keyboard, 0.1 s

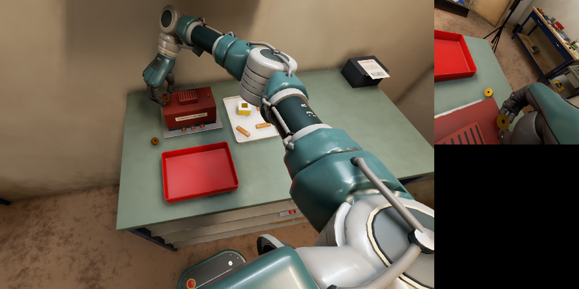R -169 483 487, -1 100 0, -66 -1 -75, 16, tips 11 31 124, 23 64 126, 6 59 124, -10 43 56, -22 42 51. Base. Head -24 57. Camera 604, 0 85 53, 100 0 0

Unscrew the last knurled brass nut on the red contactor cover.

> r2 x15 thumb 1 1 0 index 1 2 1
